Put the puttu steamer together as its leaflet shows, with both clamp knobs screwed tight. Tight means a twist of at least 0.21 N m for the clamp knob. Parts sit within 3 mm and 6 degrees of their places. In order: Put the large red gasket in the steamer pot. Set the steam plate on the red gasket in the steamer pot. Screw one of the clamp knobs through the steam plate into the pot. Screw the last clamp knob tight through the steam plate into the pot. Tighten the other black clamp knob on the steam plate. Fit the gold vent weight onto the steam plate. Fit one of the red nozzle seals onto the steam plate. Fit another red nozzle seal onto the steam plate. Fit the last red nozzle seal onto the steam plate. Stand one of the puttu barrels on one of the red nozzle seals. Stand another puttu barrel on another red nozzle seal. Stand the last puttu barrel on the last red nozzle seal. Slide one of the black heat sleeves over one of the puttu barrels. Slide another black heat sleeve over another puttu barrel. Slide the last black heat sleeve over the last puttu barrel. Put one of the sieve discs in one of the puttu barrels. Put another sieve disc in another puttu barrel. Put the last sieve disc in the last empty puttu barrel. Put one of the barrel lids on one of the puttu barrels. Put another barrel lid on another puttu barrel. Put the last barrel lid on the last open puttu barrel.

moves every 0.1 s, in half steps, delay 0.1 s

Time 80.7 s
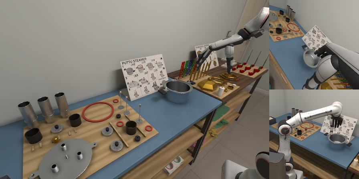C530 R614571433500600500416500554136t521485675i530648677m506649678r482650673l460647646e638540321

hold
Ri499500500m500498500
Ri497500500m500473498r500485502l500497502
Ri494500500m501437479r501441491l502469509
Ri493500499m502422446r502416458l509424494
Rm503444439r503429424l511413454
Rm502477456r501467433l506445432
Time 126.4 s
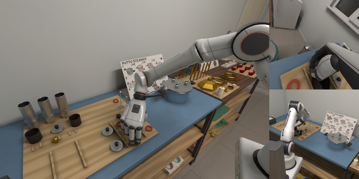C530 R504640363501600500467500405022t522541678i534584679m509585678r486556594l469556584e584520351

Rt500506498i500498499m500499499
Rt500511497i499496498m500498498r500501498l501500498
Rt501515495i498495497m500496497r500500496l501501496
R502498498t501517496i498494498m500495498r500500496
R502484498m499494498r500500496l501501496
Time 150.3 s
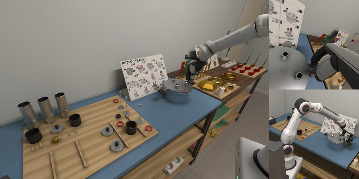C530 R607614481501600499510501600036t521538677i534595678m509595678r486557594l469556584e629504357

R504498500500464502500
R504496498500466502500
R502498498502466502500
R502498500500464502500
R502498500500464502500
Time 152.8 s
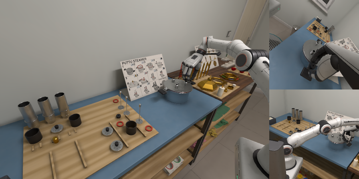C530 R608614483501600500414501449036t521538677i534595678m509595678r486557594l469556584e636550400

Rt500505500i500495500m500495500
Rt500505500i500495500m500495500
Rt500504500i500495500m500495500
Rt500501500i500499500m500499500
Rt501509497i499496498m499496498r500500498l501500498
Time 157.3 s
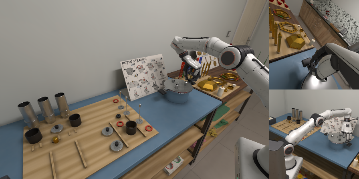C530 R607613483501600500591499459018t522547676i534586678m509587678r485561579l469560572e610546394

Rt501506498i499495498m500496498
Rt501507498i499494498m499495498
hold
Rt501505499i499497499m500497499
Rt500501500i500499500m501500500
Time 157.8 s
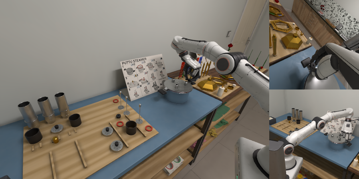C530 R607614483500600500587500451018t522547676i534586677m508587677r485561579l469560572e610552397

Rt500499500i500501500m501501500
Rt500498500i500502500m500502500
Rt500498500i500502500m500502500
Rt500497500i500502500m500503500
Rt500494500i500506500m500507500r500499502l500499502
Rt500494500m500506500r501495505l501496504
Rr500497509l500498506
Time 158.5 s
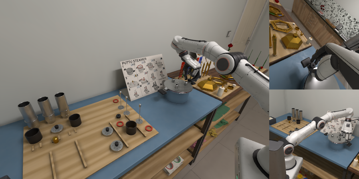C530 R607613483500600500587500451030t522542676i534592678m509593678r486560580l469559573e610552397

Rr500499505l502497505
R502498496500496500500t500499500r500500504l501499507
R502498496500480498500r500500503l501499506
R500496494500468500500
R498496492502462500500r500500503
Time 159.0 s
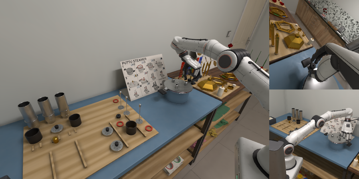C530 R607614483500600499592499460036t522539676i534595678m509596678r486557589l470555583e610548395

R500496494502454500500r500500503l501500501
R500496494502442500500r500500503
R500496496502434500500
R498496494502428500500
R500496494502422500500r500500501
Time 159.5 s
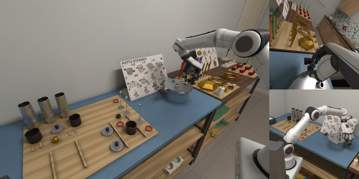C530 R607614482500600499599500511036t522538676i534595678m509596678r486557593l470555584e612527382

R502496494502416502500
R502496496502412502500
R502496496502410502500
R502496494502416502500
R502494496504428502500
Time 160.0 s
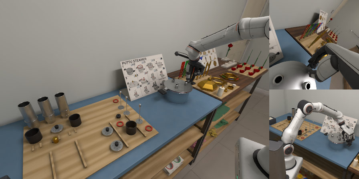C530 R607614482500600498560501580036t522538676i534595678m509596678r486557594l470555584e621509364

R502496496504434502500
R502496496502440502500
R504496498502452502500
R504496500502458502500
R504498498500462502500
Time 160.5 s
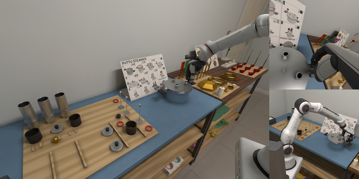C530 R607614481500600499509501600036t522538676i534595678m509596678r486557594l470555584e629504357

R504498498500464502500
R504498500502466502500
R502498500502468502500
R502498498500466502500
R502498498500464502500
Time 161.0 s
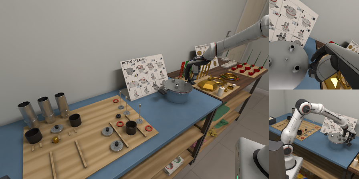C530 R607614482501600500476500597036t522538676i534595678m509596678r486557594l470555584e632504358

R502498500500462502500
R500498500500458502500
R500498498500456502500
R502498498500448502500
R502498500498440502500
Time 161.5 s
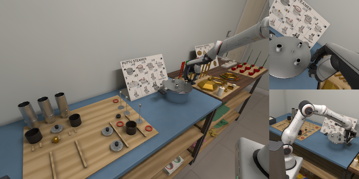C530 R607614481501600500440501580036t522538676i534595678m509596678r486557594l470555584e635506363

R502500500498436502500
R500500500498430502500
R502498500498420502500
R502498500498416502500
R502500500496420502500
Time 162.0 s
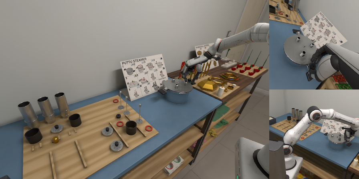C530 R608613482501600501403501524036t522538676i534595678m509596678r486557594l470555584e638517377

R500500500496424500500
R500500500496432500500
R498500498496442500500
R500500498496450498500
R500500496496462498500
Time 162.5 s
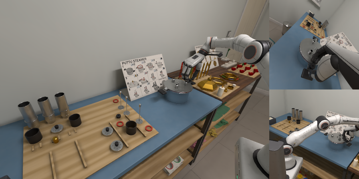C530 R607613483500600501408501461036t522538676i534595678m509596678r486557594l470555584e637539395

R500500496496480500500
hold
R500500496498500498500
hold
hold
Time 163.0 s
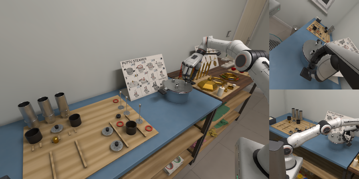C530 R607613483501600500414500449036t522538676i534595678m509596678r486557594l470555584e636550401

hold
Rt500501500i500499500m500498500
Rt500506500i500493500m500495500
Rt500508500i500491500
Rt500503500i500496500m500495500
Rt500497500i500497500m500495500
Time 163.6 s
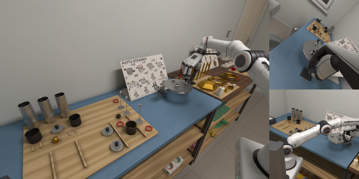C530 R608614483501600500414501449025t522543676i534588678m509591678r486557594l470555584e635550401

R500498496t500502500i499500500m500499500
Rt501513497i499494499m500496498r500500497l500500498
Rt502527492i498488496m499490495r500500496l500500496
Rt503533488i498485495m499487494r500500496l501500496
Rt502525491i498489496m499491496r500500496l501501496
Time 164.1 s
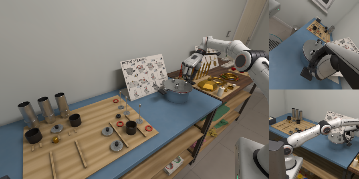C530 R608614483501600500414501449018t522546676i533584677m509586676r486557590l470556582e635550401

R498496496500502500500t502522493i498490497m500492497r500500496l501501496
R498496496500518500500r500501496
R498496494500536502500t502521494r500501496l500501497
R498496494502550502500t502519494i498491497m500493497r500501496l500501497
R498496496502562500500t503518495i499493498m500494498r499501496l500501497
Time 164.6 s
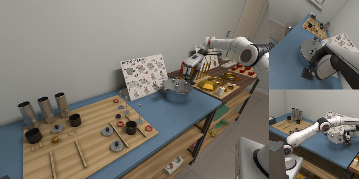C530 R608614482501600499406500466018t520546676i533583677m509586676r486558584l470557576e637543398

R500498496502570500500t504517495i499494498m500495498r499501497l500501497
R500498494504578502500t504516495i499495498r499502498
R500498494504584502500t504515496r500502498l500501498
R500498494504586500500l500501499
R498498494504586500500r500502499
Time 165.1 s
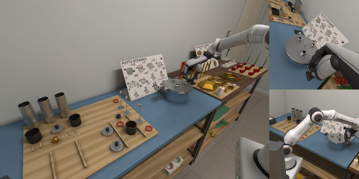C530 R608614482501600498406501535018t520546676i533584677m509587677r486560580l469559572e639520380

R498498494504580500500t504516495i499493498m499494498
R500498494504572500500
R500498494504562498500
R498498494502554498500m500493498
R498498494502546498500
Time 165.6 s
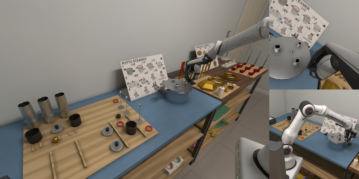C530 R608614482499600499450501586018t521547675i534585677m508587677r486561580l469559572e635507364

R498498494502540498500
R498498494500536498500
R498498496500534498500
R498498496500532498500
R498498496500532498500t505515496i498492497m500492497
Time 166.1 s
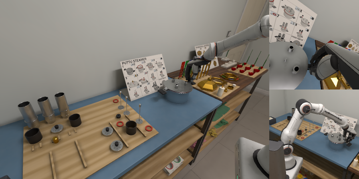C530 R608614482499600499484501599018t521547675i534585677m509587677r486561580l469559572e632504358

R498500496500532498500
R498498496500536498500
R498498496500542498500
R498500496500548498500
R498500496500560498500
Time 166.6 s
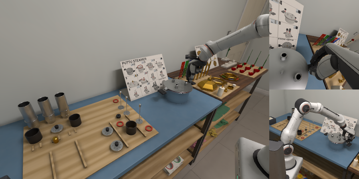C530 R608614482499600500519501598018t522547676i534585677m509587677r486561580l469559572e629504357

R498498498500570498500
R498498498500578498500t503514496m499493497
R498498500498586498500
R498498500498588498500
R498498500498590498500
